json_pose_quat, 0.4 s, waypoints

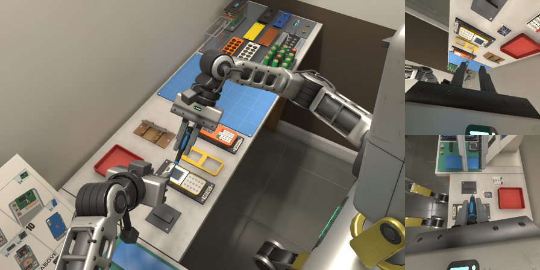R 455 11 167, -9 65 -76, 93 33 18, 16. L 442 104 173, 20 -68 -70, 92 37 -10, 30. Base. Camera 160 307 759, 38 -48 -79, -76 -65 3
{"right": {"position": [0.455, 0.011, 0.167], "rotation": [0.228, -0.516, -0.783, -0.263], "gripper": 0.016}, "left": {"position": [0.442, 0.104, 0.173], "rotation": [0.292, 0.502, 0.775, -0.251], "gripper": 0.030}, "base": [0.000, 0.000, 0.000]}

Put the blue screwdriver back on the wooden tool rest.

{"right": {"position": [0.453, 0.013, 0.167], "rotation": [0.135, -0.184, -0.891, -0.392], "gripper": 0.000}, "left": {"position": [0.443, 0.091, 0.183], "rotation": [0.313, 0.594, 0.688, -0.278]}}
